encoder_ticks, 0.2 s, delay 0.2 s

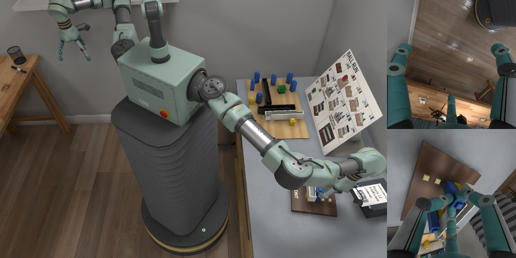R joints 112 114 -120 75 -127 122 -13, 98 -663 87, -17 34 -92, -40 83 38, 12, tips 0 -5 145, 16 9 146, -17 10 146. L joints 100 41 72 115 -61 -119 -28, 49 607 280, 0 0 -100, 0 -100 0, 142, tips 0 82 147, 71 -41 147, -71 -41 147. Torso joints 420. Base. Camera -608 -653 1170, 49 42 -77, 58 -81 -7
3322,3341,682,2905,600,3434,1898,12,0,-5,145,16,9,146,-17,10,146,3187,2512,2872,3360,1349,694,1732,142,0,82,147,71,-41,147,-71,-41,147,420,0,0,2048

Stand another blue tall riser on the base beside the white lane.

3338,3340,658,2897,607,3416,1904,0,0,1,141,-2,4,137,1,4,137,3187,2513,2872,3360,1349,694,1732,142,0,82,147,71,-41,147,-71,-41,147,420,0,0,2048
